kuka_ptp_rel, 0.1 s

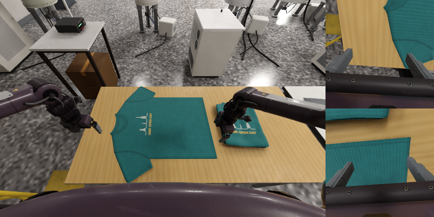R joints 76 57 -106 92 -62 -9 33, 450 -317 162, 0 0 -100, -100 -1 0, 110. L joints 88 74 -107 106 -71 -6 121, 409 373 244, 0 0 -100, 0 -100 0, 110. Torso joints 930. Base. Head 0 54. Camera 129 0 831, 58 0 -81, 0 -100 0

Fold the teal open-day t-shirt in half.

R: PTP_REL {A1 -0.14, A2 -0.12, A3 -0.04, A4 -0.28, A5 0.14, A6 0.03, A7 -0.14}
L: PTP_REL {A1 -0.26, A2 -0.37, A3 -0.13, A4 -0.31, A5 0.35, A6 -0.06, A7 -0.96}
